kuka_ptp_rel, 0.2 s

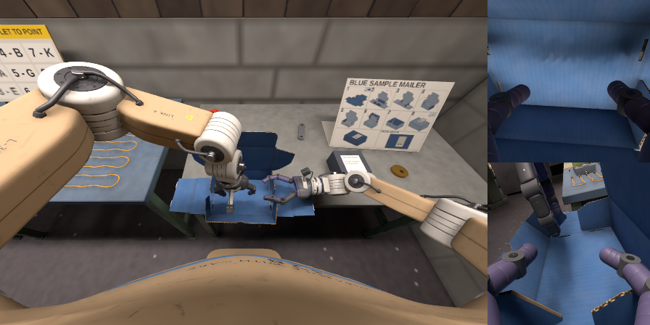R joints 35 38 -66 73 -36 46 125, 349 -84 889, 0 99 -12, 97 -3 -25, 58, tips 0 -38 146, 0 37 146. L joints 91 -4 -108 99 -70 -13 104, 330 22 894, 16 -8 -98, -2 100 -8, 74, tips 0 45 146, 0 -45 147. Torso joints 552. Base. Head 0 54. Camera 91 -2 1411, 58 0 -81, 0 -100 0

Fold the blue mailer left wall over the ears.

R: PTP_REL {A1 0.00, A2 -0.04, A3 -0.02, A4 -0.09, A5 -0.02, A6 0.04, A7 -0.06}
R: GRIP(59.1)
L: PTP_REL {A1 2.30, A2 -2.16, A3 -0.49, A4 9.94, A5 1.17, A6 -1.88, A7 12.83}
L: GRIP(72.8)
